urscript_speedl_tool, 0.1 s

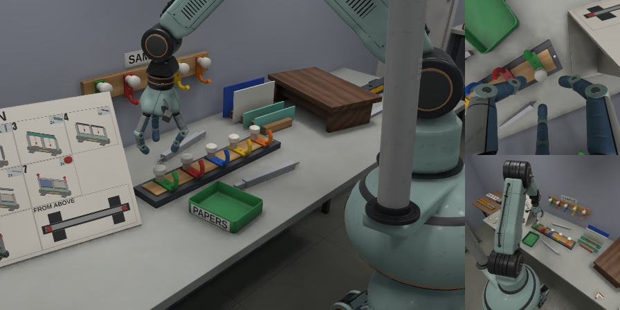R -158 528 1043, -7 100 2, -97 -7 22, 60, tips 0 -38 146, 33 19 147, -33 19 147. Base. Camera 662, 2 47 88, 100 -4 0

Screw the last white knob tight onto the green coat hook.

speedl(in_tool([0.004, -0.058, -0.186, -0.74, -0.05, 0.00]), a=5)
rq_move(146)
set_thumb([0.000, 0.000, 0.000])
set_index([0.000, 0.000, 0.000])
set_middle([0.000, 0.000, 0.000])
set_base([0.000, 0.000, 0.00])
